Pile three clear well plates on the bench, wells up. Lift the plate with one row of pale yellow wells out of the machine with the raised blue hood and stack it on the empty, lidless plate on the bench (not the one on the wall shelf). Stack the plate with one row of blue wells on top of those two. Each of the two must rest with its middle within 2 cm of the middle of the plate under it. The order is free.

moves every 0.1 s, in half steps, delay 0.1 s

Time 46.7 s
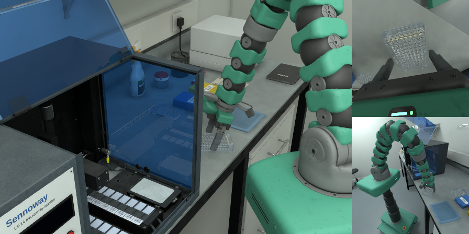C529 R531693560472596502509504400094e570573554

R504472500
R504462500
R504456498
R502460499
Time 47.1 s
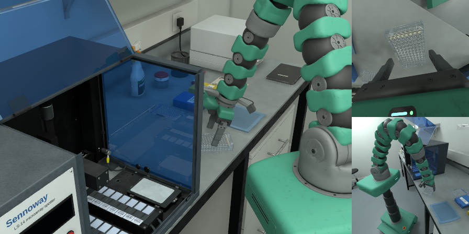C529 R531688560472596502509505400094e572569552

R500470500
hold
hold
hold
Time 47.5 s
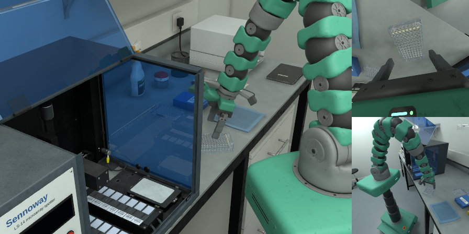C529 R532682560472596502509504401094e574564550

hold
hold
hold
R502498499
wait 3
R500498500500502500500
R495498509501504502500
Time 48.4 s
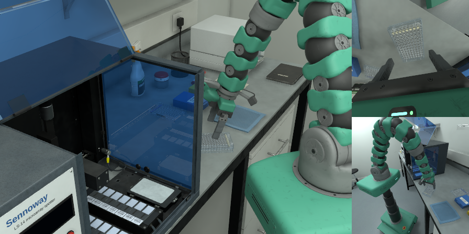C529 R532682560472596502509504400094e574564550

R483500522504506505500
R472500540508512508500
R461500556509516511500e491518515
R453498568511520515500e493524518
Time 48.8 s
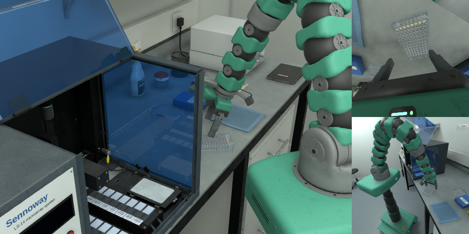C529 R528683565469595506503507400094e573566551

R446496582512526519500e486526519
R438494590514528522500e483530521
R435494591512528528500
R435490591511530530500
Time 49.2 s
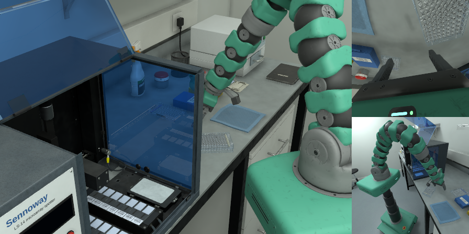C529 R517683583460589519484514402094e571572556

R440486589509528531500
R443488581507526532500
R451490578505524533500
R455494574504522529500
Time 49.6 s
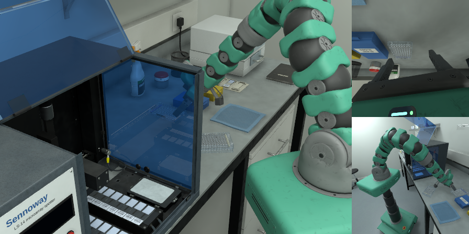C529 R504682600447579532463512408094e572584558

R467498560498516527500
R475498543494508522500e454496539
R474504524492504523500e467510529
R478510516495504518500e485526515
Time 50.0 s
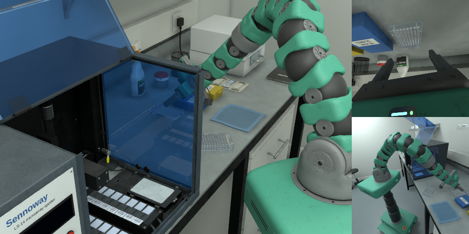C529 R497680613440568542448507415094e565587561

R491504510498504510500
hold
R500496500
hold
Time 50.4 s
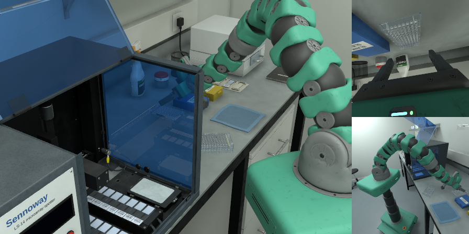C529 R494682615436565541446500416094e562590564

hold
R494514502
R487530506
R483546507501502502500
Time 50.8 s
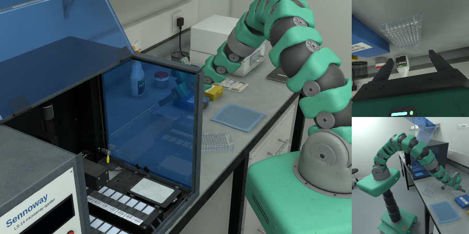C529 R493684616436565541446500416094e561591564

R485548506
R489542505
R495532504
R499514503
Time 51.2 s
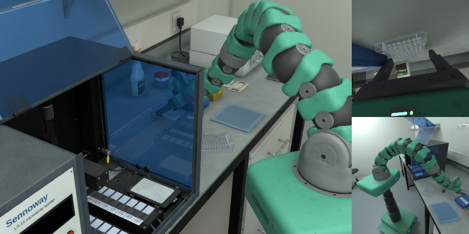C529 R490695617435564542446500416094e555600565

R500504500
hold
hold
hold
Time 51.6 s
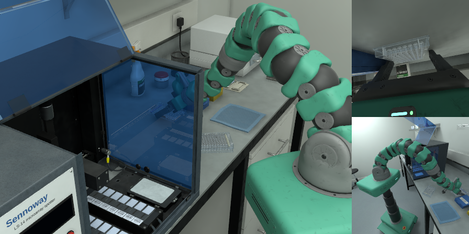C529 R490696617436564542445500416094e554603565

R499496498500500500482
hold
hold
R502498499
R502496499
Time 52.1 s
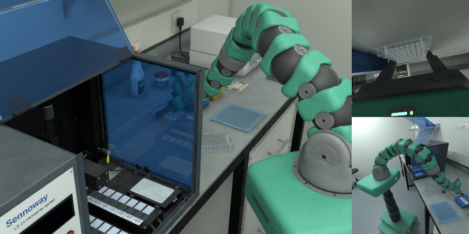C529 R490696617435564542445500416080e554603565

R502488499500500500494
R499478498
R499470498
R500468500
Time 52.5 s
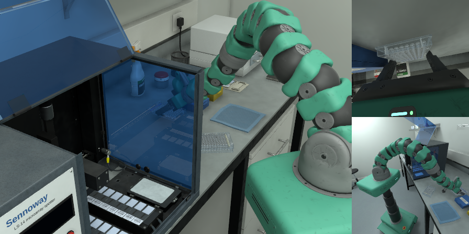C529 R490693617436564542445500416079e555600565

R503476501
hold
hold
R499498498
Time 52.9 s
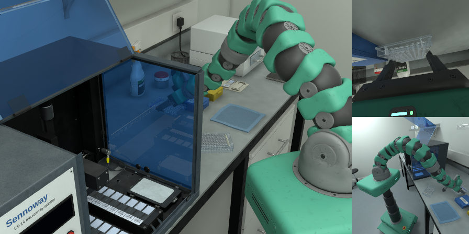C529 R490690617435564542445500416079e555597565

R500496496
R509486485502494499500
R520476470500488500500
R536474447500480500500
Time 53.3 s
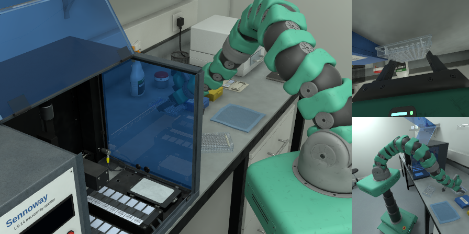C529 R492688614434564540449501414079e560595565

R548478425500470500500
R557476415498466501500
R563480408496464500500
R565476409497462499500
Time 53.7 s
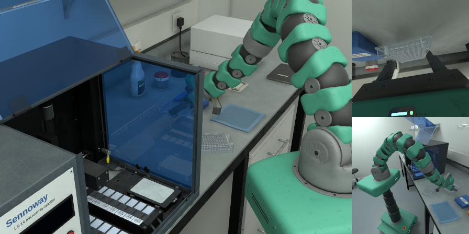C529 R502684600428564527466501406079e573590565

R565474409497462499500
R565476409498462501500
R568476410498462501500
R567476412497466499500
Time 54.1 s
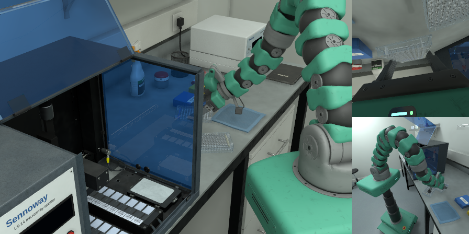C529 R518678579423564505495502400079e587579564

R561478419497474499500e553476482
R547480438498484501500
R532486458498492501500
R516494476
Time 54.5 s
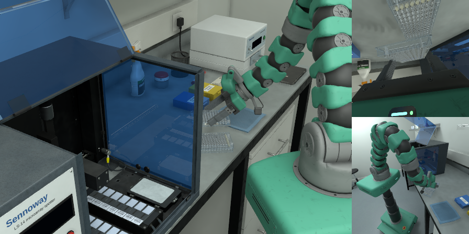C529 R528674566423564496507502400079e596575560

R507496491
hold
R499496498
hold
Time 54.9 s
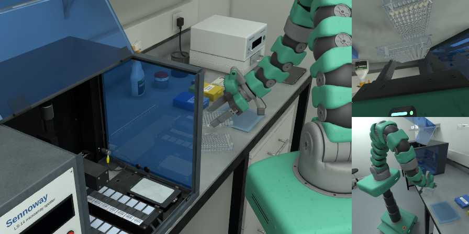C529 R529674564424564494508501400079e597574560

hold
R502512490
R504528483
R505538481498500501500
R505540482
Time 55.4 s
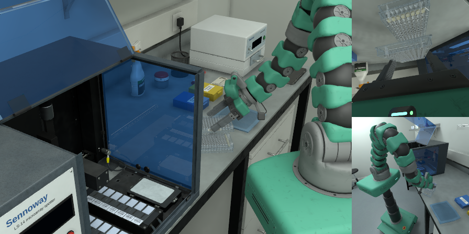C529 R530678562423564494508501400079e599578560

R505538487499500498500
R501532493
R498524496
R501516497
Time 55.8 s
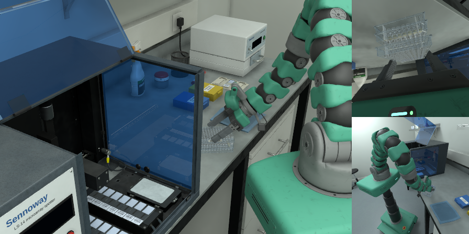C529 R530687560424564493508500400079e601587562

Re509514501
hold
R500498500
hold
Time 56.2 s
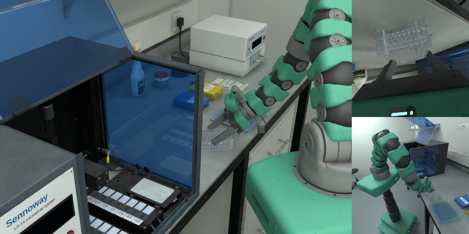C529 R530688560423564493508500400079e603589563

hold
hold
R502500499500500500527
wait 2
R499500498
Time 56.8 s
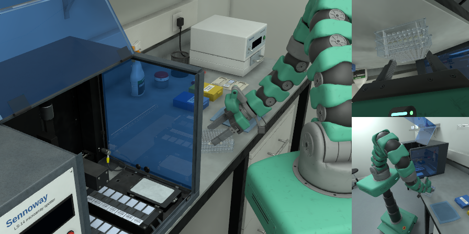C529 R530688560423564493508500400079e603590563

hold
hold
hold
hold
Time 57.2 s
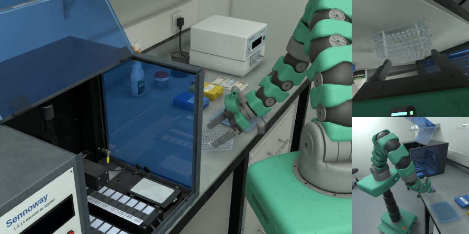C529 R530689560423564493508500400106e603590563

R502494499
R506484499
R513468501
R522448501
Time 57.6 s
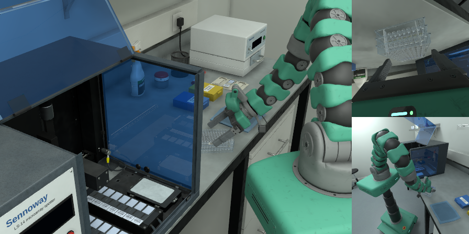C529 R531687560423564493508500400106e603589563

R531434502
R536424502
R538426501e506424469
R529436501500498500500e505438472
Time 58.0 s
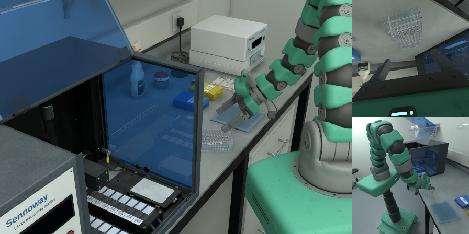C529 R539671561424564494508500400106e605570556

R522456499
R511478500
hold
hold
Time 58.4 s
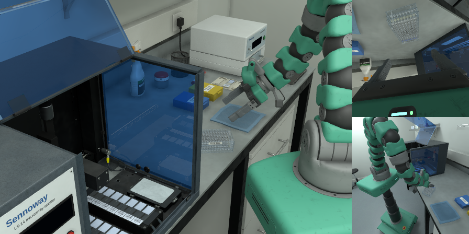C529 R542665561424565493509500400106e605564553

hold
R499496498
hold
hold
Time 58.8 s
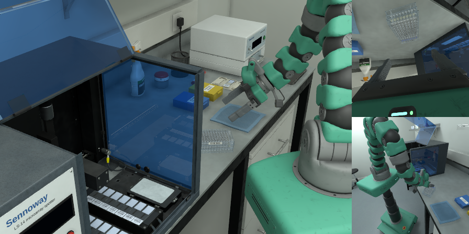C529 R542665561424564493509500400106e605564553

hold
hold
hold
hold
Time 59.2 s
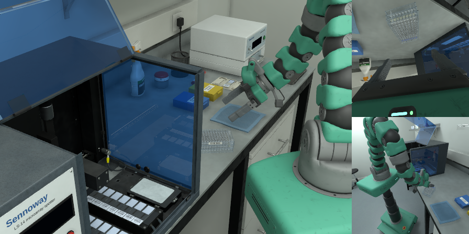C529 R542665561424564493509500400106e605564553

done
